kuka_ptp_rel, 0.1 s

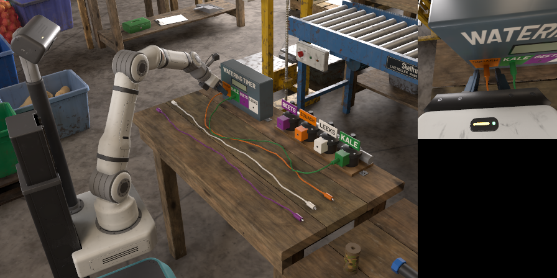R joints -34 25 92 -32 32 50, 654 324 902, 62 8 -78, 12 -99 0, 36. Torso joints 289. Base. Camera -128 -1329 1834, 33 77 -54, 90 -43 -7

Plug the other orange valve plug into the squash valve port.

PTP_REL {A1 0.82, A2 -2.07, A3 1.64, A4 -0.03, A5 0.73, A6 0.45}
